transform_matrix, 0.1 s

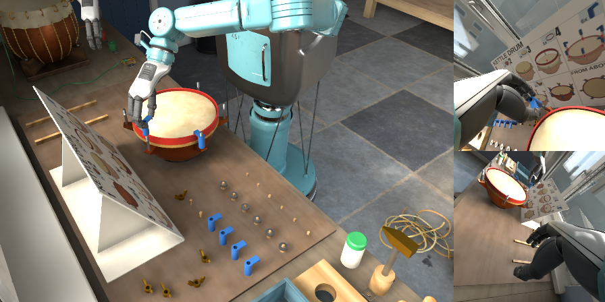R 498 -330 212, 0 0 -100, 62 79 0, 60, tips 15 9 124, 21 84 125, 4 84 125. L 636 108 207, 5 -1 -100, -93 -38 -4, 27, tips 15 -26 124, 24 -68 125, 6 -69 125. Base. Camera 1046 800 790, -52 -53 -67, -71 71 -1
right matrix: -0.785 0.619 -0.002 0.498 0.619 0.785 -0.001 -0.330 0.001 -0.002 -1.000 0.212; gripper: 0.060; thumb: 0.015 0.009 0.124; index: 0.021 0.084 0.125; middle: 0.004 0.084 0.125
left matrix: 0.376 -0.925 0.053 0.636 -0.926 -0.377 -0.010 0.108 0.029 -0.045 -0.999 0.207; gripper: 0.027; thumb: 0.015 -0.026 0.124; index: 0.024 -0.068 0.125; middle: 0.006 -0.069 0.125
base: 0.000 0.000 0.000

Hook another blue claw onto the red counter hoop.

right matrix: -0.785 0.619 -0.002 0.499 0.619 0.785 -0.001 -0.330 0.001 -0.002 -1.000 0.212; index: 0.021 0.083 0.125; middle: 0.004 0.085 0.125
left matrix: 0.371 -0.927 0.059 0.637 -0.928 -0.372 -0.013 0.107 0.034 -0.050 -0.998 0.201; gripper: 0.013; thumb: 0.015 -0.031 0.123; index: 0.024 -0.066 0.125; middle: 0.006 -0.066 0.124
